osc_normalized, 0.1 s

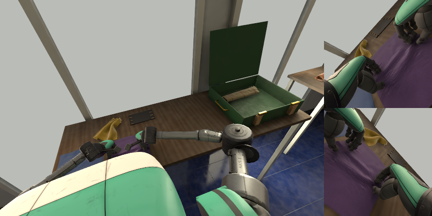R 558 -86 14, 2 0 -100, 97 24 2, 12, tips 15 32 123, 21 58 125, 4 61 125, -13 55 122, -28 57 109. L 565 76 15, 2 -1 -100, -96 27 -2, 30, tips 15 -24 124, 21 -69 126, 4 -70 126, -13 -69 122, -27 -71 109. Base. Camera 27 -83 700, 75 -19 -63, -30 -95 -8

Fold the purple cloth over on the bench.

[0.000, -0.003, -0.006, 0.000, 0.000, 0.000, 0.71, 0.000, 0.000, 0.000, 0.000, 0.000, 0.000, 0.000, 0.000, 0.000, 0.000, 0.000, 0.000, 0.000, 0.000, 0.000, -0.001, 0.003, -0.006, 0.000, 0.000, 0.000, 0.36, 0.000, 0.000, 0.000, 0.000, 0.000, 0.000, 0.000, 0.000, 0.000, 0.000, 0.000, 0.000, 0.000, 0.000, 0.000, 0.000, 0.000, 0.000]
